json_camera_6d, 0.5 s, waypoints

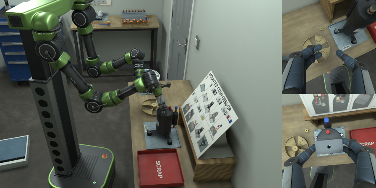R 130 53 1529, 37 74 56, 4 59 -81, 62, tips 0 -39 145, 12 39 147, -12 39 146. L 48 -33 1707, 45 83 34, -42 53 -73, 36, tips 0 27 145, 12 -26 146, -12 -26 147. Base. Camera 2017, 1 -81 -59
{"right": {"position": [0.130, 0.053, 1.529], "rotation": [0.926, -0.327, -0.188, 0.043, 0.586, -0.809], "gripper": 0.062, "thumb": [0.000, -0.039, 0.145], "index": [0.012, 0.039, 0.147], "middle": [-0.012, 0.039, 0.146]}, "left": {"position": [0.048, -0.033, 1.707], "rotation": [0.788, -0.185, -0.586, -0.421, 0.533, -0.734], "gripper": 0.036, "thumb": [0.000, 0.027, 0.145], "index": [0.012, -0.026, 0.146], "middle": [-0.012, -0.026, 0.147]}, "base": [0.000, 0.000, 0.000]}

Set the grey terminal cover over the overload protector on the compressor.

{"right": {"position": [0.129, 0.071, 1.541], "rotation": [0.926, -0.327, -0.189, 0.043, 0.587, -0.808], "gripper": 0.047, "thumb": [0.000, -0.031, 0.144], "index": [0.012, 0.032, 0.146], "middle": [-0.012, 0.033, 0.146]}, "left": {"position": [0.048, -0.033, 1.707], "rotation": [0.789, -0.185, -0.586, -0.421, 0.533, -0.734], "gripper": 0.036, "thumb": [0.000, 0.027, 0.145], "index": [0.012, -0.026, 0.147], "middle": [-0.012, -0.026, 0.147]}, "base": [0.000, 0.000, 0.000]}
